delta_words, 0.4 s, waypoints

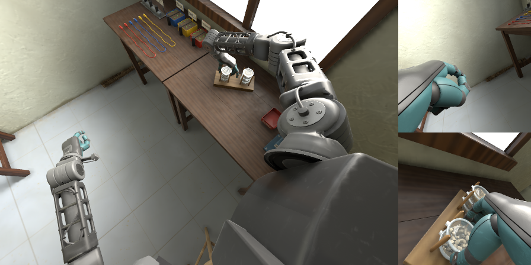R 162 683 655, -1 100 0, 99 1 -12, 51, tips 16 11 125, 21 79 126, 4 76 126, -13 112 120. L -503 641 188, -12 95 30, 62 31 -73, 0, tips 33 -78 95, 29 -110 122, 6 -40 64, -10 -38 59. Base. Camera 767, 0 93 36, 100 0 0

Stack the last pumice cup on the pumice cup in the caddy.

R down 14 tipaway 0 close 2t500501499i500499500m500499500r500499500 L right 0 tipaway 0t499500500i500500500m500500500r500500501 B500500500
